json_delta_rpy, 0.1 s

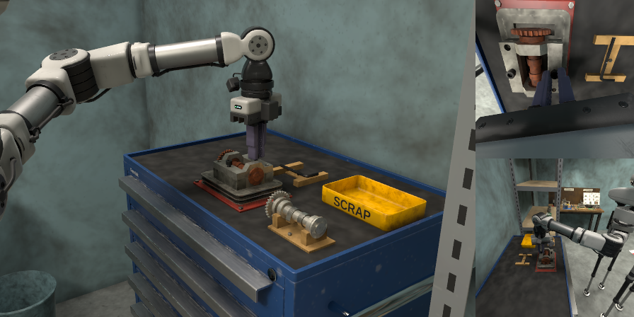R 792 -122 1042, 0 0 -100, 99 -15 0, 12. Base. Camera -35 -618 1357, 79 52 -32, 55 -84 -1

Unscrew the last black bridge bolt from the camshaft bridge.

{"arm": {"position": {"x": -0.1, "y": 0.1, "z": 0.0}, "rotation": {"roll": -0.3, "pitch": -0.2, "yaw": 13.1}, "grip": 0.00}}
